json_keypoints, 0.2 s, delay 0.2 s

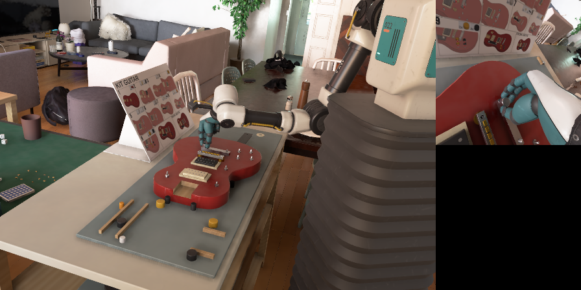R 437 -358 78, 1 1 -100, 16 -99 -1, 12, tips 14 33 124, 25 60 126, 6 60 125, -10 42 56, -22 42 51. Base. Camera 666 843 604, -20 -90 -40, -98 18 9
{"arm": {"points": [436.3, -359.4, 198.2, 434.8, -341.9, 78.4, 439.9, -373.3, 78.0], "thumb": [13.9, 33.1, 124.2], "index": [24.5, 60.5, 125.8], "middle": [5.8, 59.6, 124.7], "ring": [-10.4, 42.4, 55.9], "little": [-21.7, 41.6, 51.2]}, "base": [0.0, 0.0, 0.000]}

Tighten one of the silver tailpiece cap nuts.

{"arm": {"points": [440.5, -358.3, 199.0, 445.8, -349.6, 79.0, 434.4, -366.1, 79.0], "thumb": [16.7, 49.3, 118.8], "index": [22.5, 51.5, 122.6], "middle": [5.7, 53.0, 122.2], "ring": [-10.6, 42.7, 55.5], "little": [-21.3, 41.6, 51.3]}, "base": [0.1, 0.0, 0.000]}
